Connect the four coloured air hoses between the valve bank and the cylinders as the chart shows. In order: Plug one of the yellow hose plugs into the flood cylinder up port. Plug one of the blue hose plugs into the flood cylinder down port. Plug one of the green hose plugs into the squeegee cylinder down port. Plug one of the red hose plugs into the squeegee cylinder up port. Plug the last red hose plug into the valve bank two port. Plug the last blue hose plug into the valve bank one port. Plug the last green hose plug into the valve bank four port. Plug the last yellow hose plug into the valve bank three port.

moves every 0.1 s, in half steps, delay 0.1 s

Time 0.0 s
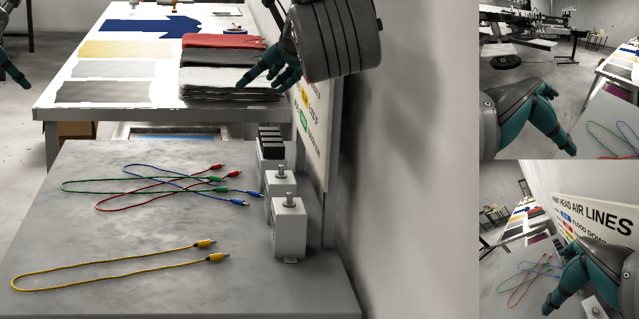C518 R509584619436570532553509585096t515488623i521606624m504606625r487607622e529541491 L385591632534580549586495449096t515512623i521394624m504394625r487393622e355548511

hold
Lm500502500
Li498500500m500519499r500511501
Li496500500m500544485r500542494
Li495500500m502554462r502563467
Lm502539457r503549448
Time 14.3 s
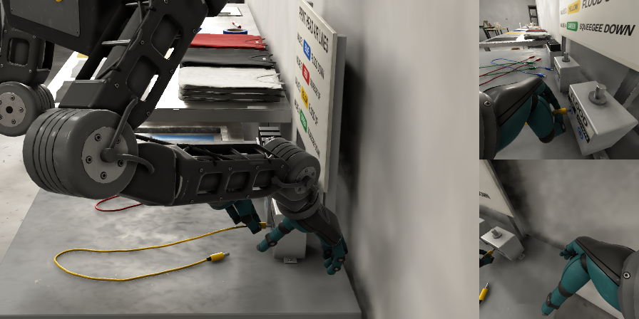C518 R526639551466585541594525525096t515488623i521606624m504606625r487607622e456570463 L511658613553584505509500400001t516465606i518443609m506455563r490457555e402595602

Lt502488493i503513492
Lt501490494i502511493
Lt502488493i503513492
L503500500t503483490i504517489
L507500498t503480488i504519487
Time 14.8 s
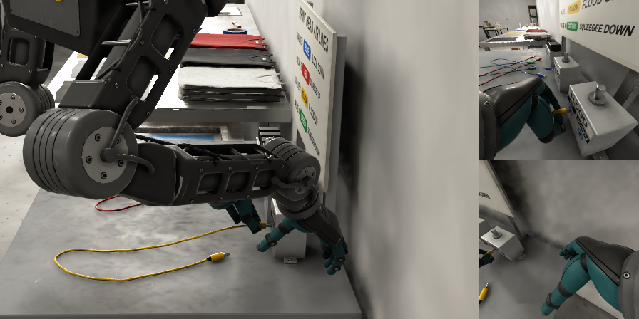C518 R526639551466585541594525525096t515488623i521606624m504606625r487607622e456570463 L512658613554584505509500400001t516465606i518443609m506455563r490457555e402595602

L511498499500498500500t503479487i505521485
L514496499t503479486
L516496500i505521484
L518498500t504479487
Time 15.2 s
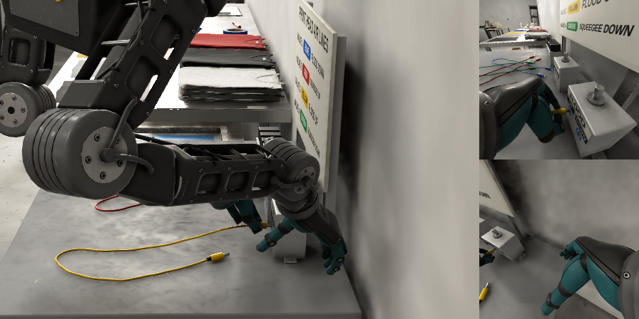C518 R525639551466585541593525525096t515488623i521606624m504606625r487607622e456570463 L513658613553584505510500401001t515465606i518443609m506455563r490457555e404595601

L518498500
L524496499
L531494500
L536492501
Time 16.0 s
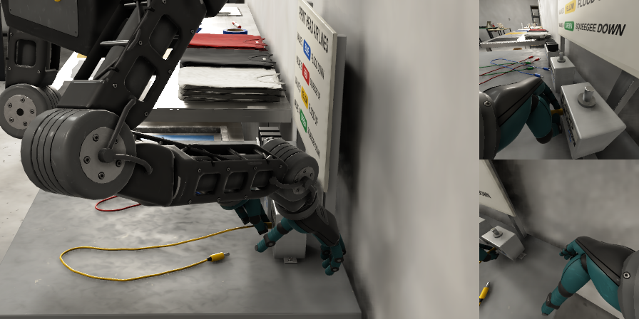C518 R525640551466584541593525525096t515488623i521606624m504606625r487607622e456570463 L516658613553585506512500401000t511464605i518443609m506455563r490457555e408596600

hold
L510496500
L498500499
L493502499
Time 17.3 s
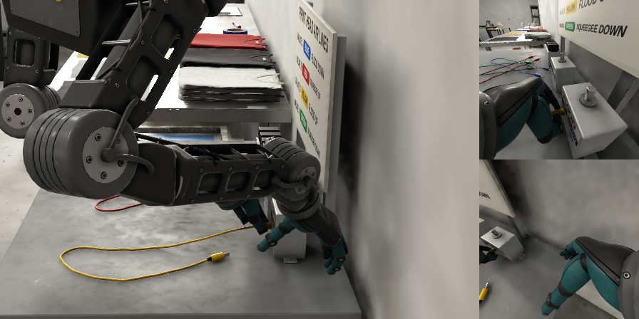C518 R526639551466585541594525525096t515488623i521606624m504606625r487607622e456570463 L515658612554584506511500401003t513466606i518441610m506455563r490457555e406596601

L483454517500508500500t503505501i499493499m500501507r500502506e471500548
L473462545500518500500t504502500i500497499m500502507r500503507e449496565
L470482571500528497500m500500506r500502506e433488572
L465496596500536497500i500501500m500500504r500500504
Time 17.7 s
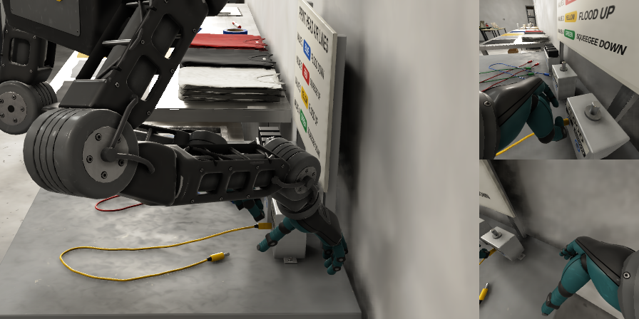C518 R526639551466585541594525525096t515488623i521606624m504606625r487607622e456570463 L511651619554584501502500400011t516471606i517434608m506457570r490460562e396595614

L465500606500538497500i500501500m500500503r500500503
L464502610500538497500m500500502
L463504607500538497500r500500501e448444626
L467508600500538497500e462438619
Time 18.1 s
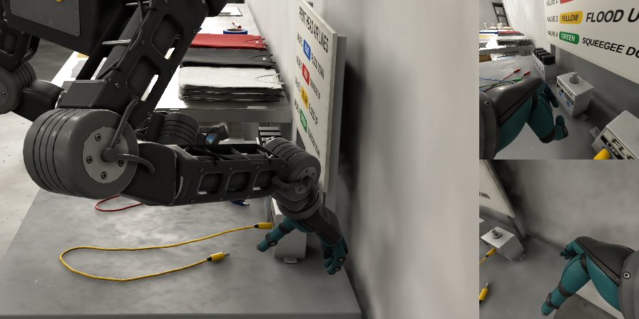C518 R526639551466585541594525525096t515488623i521606624m504606625r487607622e456570463 L504651640554583486475499403010t517471606i518435608m506457574r490460566e383586638

L471514592500534497500e476438602
L472526588500528497500e488448578
L470536587500520497500e495462556
L477534569498514499500
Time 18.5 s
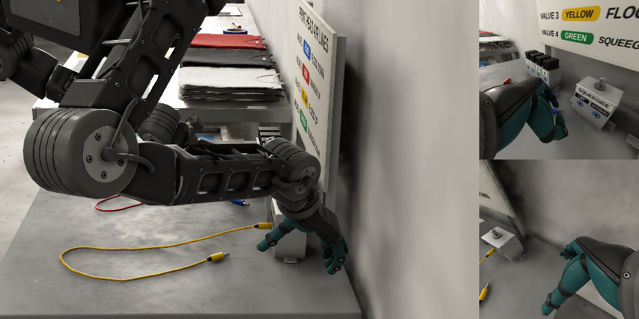C518 R526639551466585541594525525096t515488623i521606624m504606625r487607622e456570463 L497655659550582474453500411010t517471606i518435608m506457574r490460566e380575655

L486526543500508500500
L493516521500504500500
hold
hold
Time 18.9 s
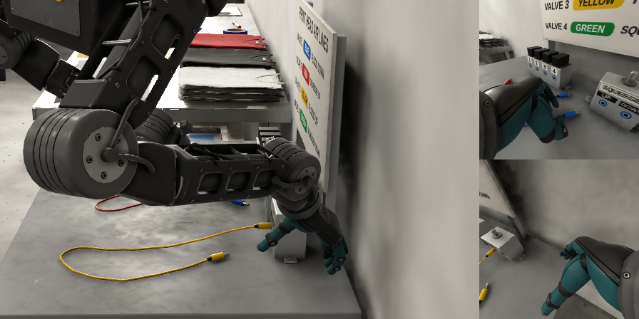C518 R526639551466585541594525525096t515488623i521606624m504606625r487607622e456570463 L494660668549582470449500414010t517471606i518435608m506457574r490460566e381574658

hold
hold
L517512496500502500500
L530524491500504500500
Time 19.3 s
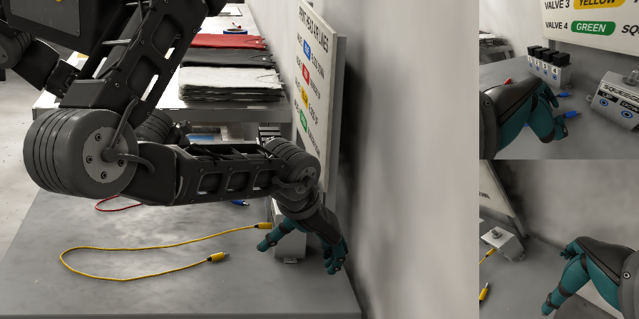C518 R525639551466585541594525525096t515488623i521606624m504606625r487607622e456570463 L495661668549582470448500414010t517471606i518435608m506457574r490460566e382574657

L536530488
L527530489500502500500
L516526493
L508516496
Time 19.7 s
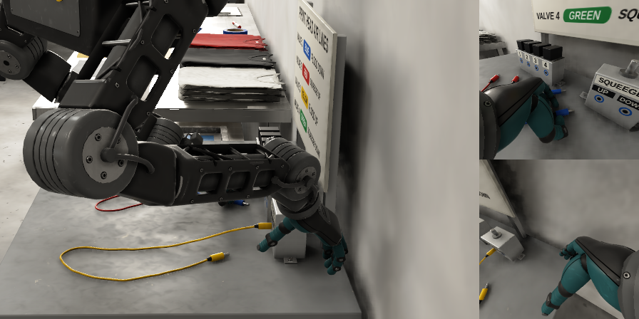C518 R526639551466585541594525525096t515488623i521606624m504606625r487607622e456570463 L501666665549582469447500415010t517471606i518435608m506457574r490460566e388580655

L501510498
hold
Lr500499501
hold
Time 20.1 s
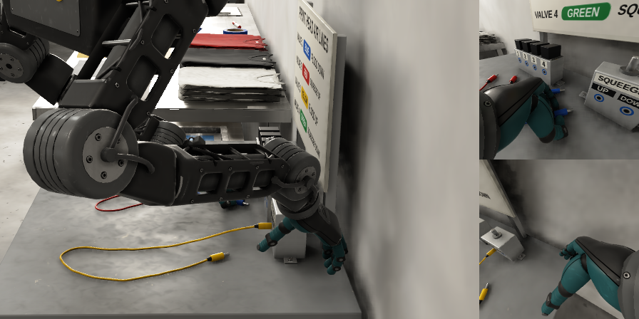C518 R526639551466585541594525525096t515488623i521606624m504606625r487607622e456570463 L502667666549582470447501415010t517471606i518435608m506457574r490460565e389580654

Lt501495500i501505500
L498506496
L500504497t500496500i500505500r500500501
L498502499i500505500
Lt500499500i501505500
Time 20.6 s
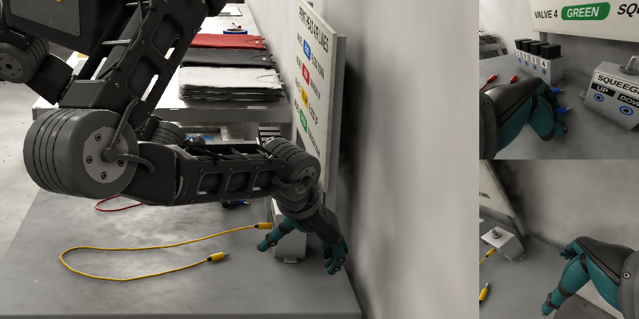C518 R526639551466585541594525525096t515488623i521606624m504606625r487607622e456570463 L502667665548582470447501415003t518466606i518440608m506457574r490460565e388580654

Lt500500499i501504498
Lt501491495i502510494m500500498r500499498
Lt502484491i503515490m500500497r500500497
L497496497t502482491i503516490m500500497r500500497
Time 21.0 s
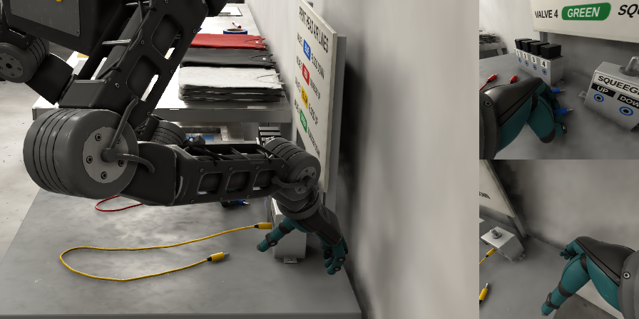C518 R526639551466585541594525525096t515488623i521606624m504606625r487607622e456570463 L502667666549582470447500415001t517466605i519444607m506457573r490460565e389580654

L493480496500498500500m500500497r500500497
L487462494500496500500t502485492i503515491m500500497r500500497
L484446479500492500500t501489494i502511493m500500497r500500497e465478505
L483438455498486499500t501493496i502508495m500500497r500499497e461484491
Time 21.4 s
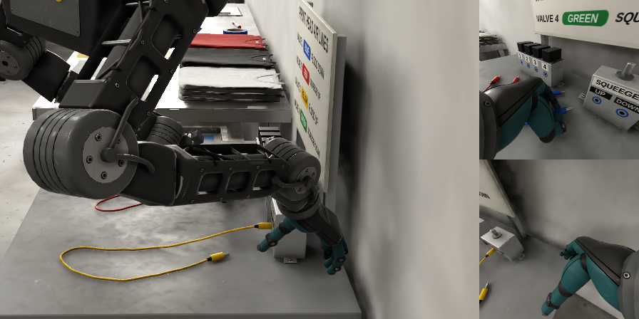C518 R526639551466585541594525525096t515488623i521606624m504606625r487607622e456570463 L500661665549582471449500414000t518465606i519444608m506456569r490460561e384577655

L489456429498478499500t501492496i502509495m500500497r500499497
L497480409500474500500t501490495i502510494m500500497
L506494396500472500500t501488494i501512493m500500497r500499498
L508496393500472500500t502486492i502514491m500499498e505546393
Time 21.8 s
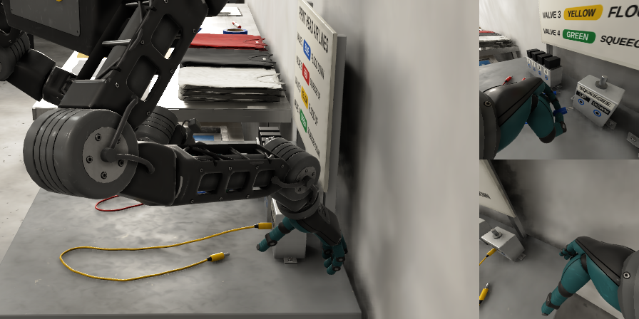C518 R526639551466585541594525525096t515488623i521606624m504606625r487607622e456570463 L498654649553582479463500407000t518465606i520444608m506456565r490459557e379582641

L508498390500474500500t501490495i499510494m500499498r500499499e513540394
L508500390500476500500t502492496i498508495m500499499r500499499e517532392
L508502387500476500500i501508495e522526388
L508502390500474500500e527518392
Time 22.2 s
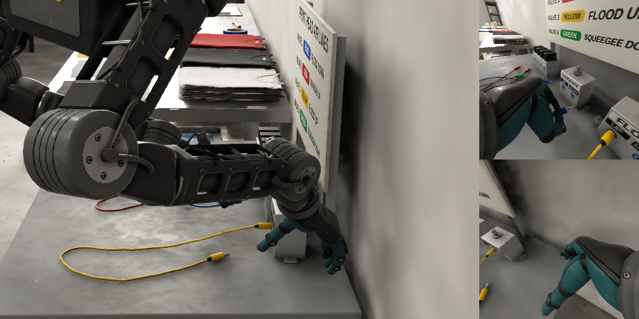C518 R526639551466585541594525525096t515488623i521606624m504606625r487607622e456570463 L500653626556582489481500402001t518465606i519444608m506455563r490457556e382589618

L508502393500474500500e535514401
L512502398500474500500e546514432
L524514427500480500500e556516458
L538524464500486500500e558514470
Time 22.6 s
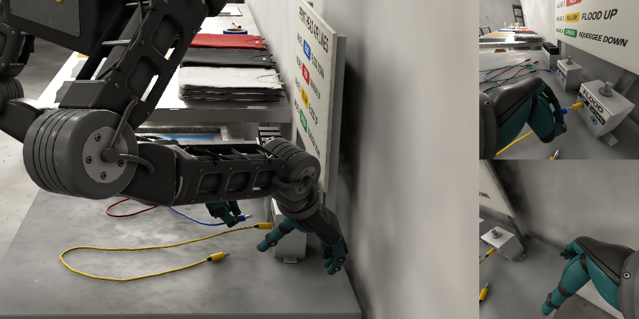C518 R526639551466585541594525525096t515488623i521606624m504606625r487607622e456570463 L502654604558582500499500400001t518465606i519444608m506455563r490457555e391593603

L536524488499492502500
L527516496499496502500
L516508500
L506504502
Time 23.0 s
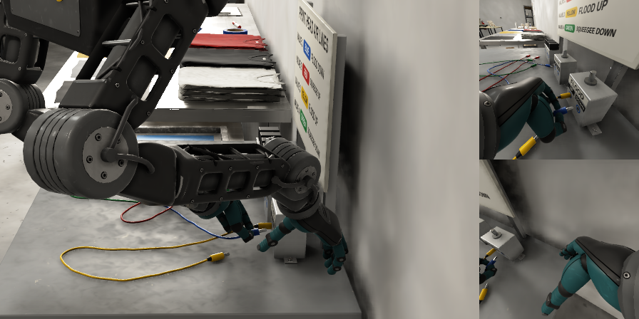C518 R526639551466585541594525525096t515488623i521606624m504606625r487607622e456570463 L509658601557582503505500400001t518465606i519444608m506455563r490457555e399594599

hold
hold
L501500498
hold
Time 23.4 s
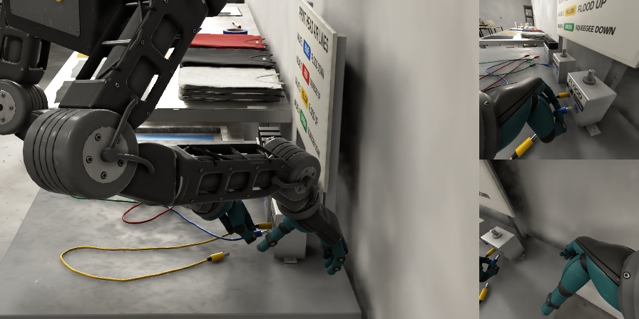C518 R526639551466585541594525525096t515488623i521606624m504606625r487607622e456570463 L509658602557582503504500400001t518466606i519444608m506455563r490457555e399594599

hold
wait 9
L502498501499498514500
L504498501499496530500
L511498499498494537500i501509495
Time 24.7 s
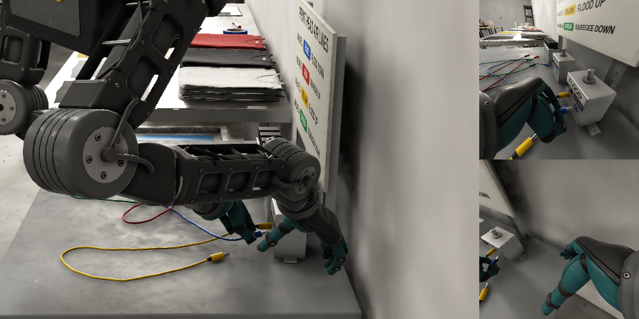C518 R525639551466585541594525525096t515488623i521606624m504606625r487607622e456570463 L509658602552586503505500400001t518466606i519444608m506455563r490457555e402594597

L511500499498496534500i501508495e549504488
L513498500499498520500e538506511
L512498502499500507500e524506518
Le510504510
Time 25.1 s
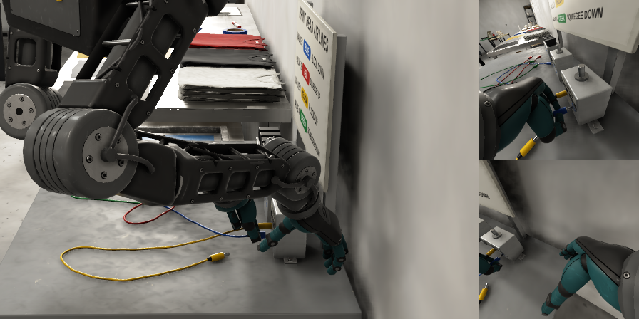C518 R526639551466585541594525525096t515488623i521606624m504606625r487607622e456570463 L511658602534594503508500400001t518466606i519444608m506455563r490457555e410595597

L503500500
hold
hold
L506500499
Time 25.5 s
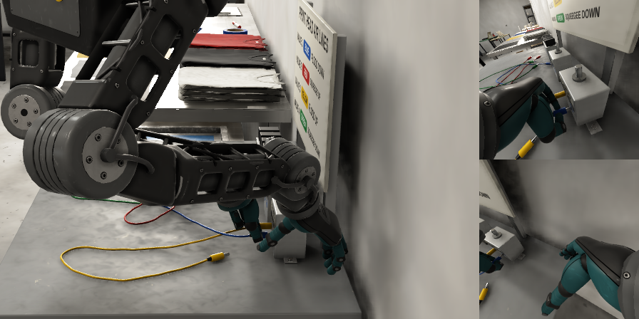C518 R526639551466585541594525525096t515488623i521606624m504606625r487607622e456570463 L511659602534594503508500400001t517466606i519444608m506455563r490457555e410595597

L510498500500498500500t502491495i502509494e514502511
L513496500t501490495i502510494e518504520
L514496501t502487493i503512492e519504518
L516498500t503485492i503514491e517504514
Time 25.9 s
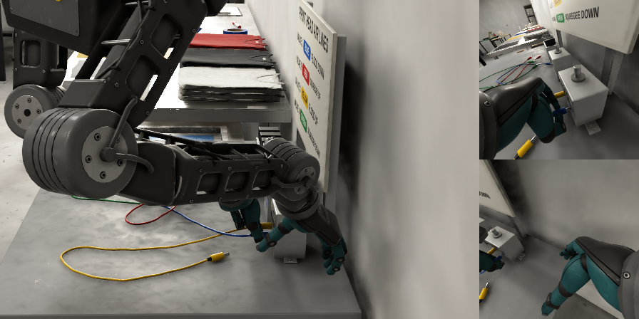C518 R525639551466585541593525525096t515488623i521606624m504606625r487607622e456570463 L512658602534594503509500400001t517465606i518444608m506455563r490457555e413596600

L520496501500498500500t504484491i504516490e520504514
L520496501t503482489i504518488e523502513
L527494502t504480488i505519486e528502513
L533494501e531502513
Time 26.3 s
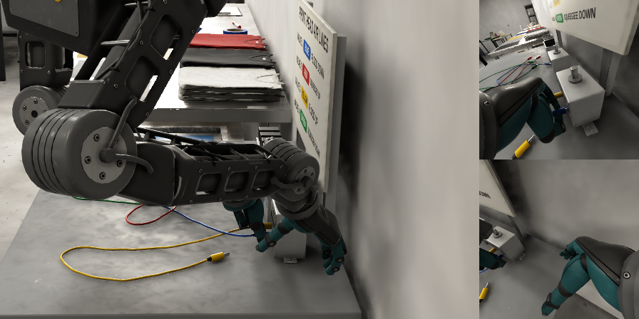C518 R525639551466584541593525525096t515488623i521606624m504606625r487607622e456570463 L513658602533594503510500400001t516465605i518443608m506455563r490457555e416597603

L538492501500498497500e532502511
Le526500506
L527490502
hold
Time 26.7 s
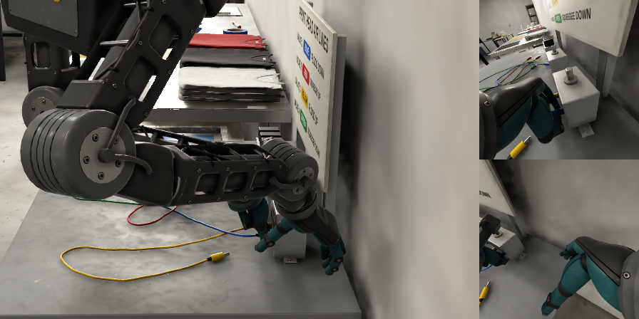C518 R525640551466584541593526525096t515488623i521606624m504606625r487607622e456570463 L515659602533594504511500401000t514464605i518443608m506455563r490457555e419597604

hold
L513496500
L498498499
L490500500
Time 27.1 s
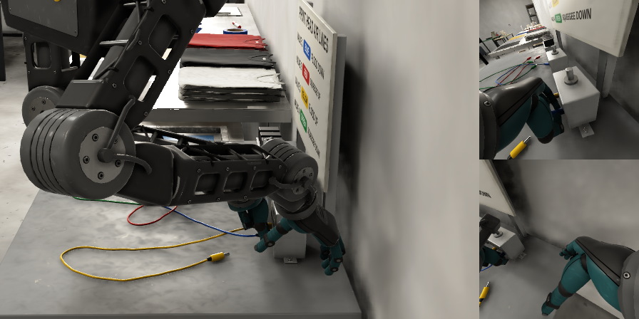C518 R525639551466584541593525525096t515488623i521606624m504606625r487607622e456570463 L515659602534594504511500401000t514464605i518443608m506455563r490457555e417597605

L487502500
L488502498
hold
hold
